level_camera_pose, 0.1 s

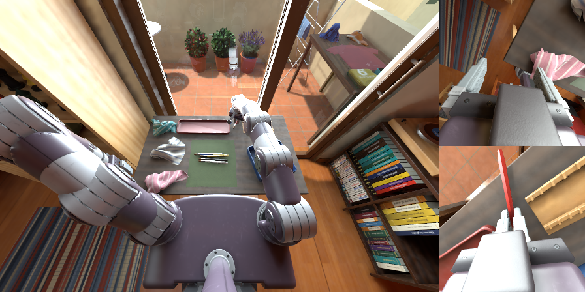R 121 738 669, 8 96 26, 90 4 -43, 12. L -461 634 249, 0 100 0, 95 0 30, 94. Base. Head 0 57. Camera 765, 0 84 54, 100 0 0
R530684417508596526590504457012 L385658312500600500595500530094 B500500500 E500500

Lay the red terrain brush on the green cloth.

R530679417508596525590504457009 E499500
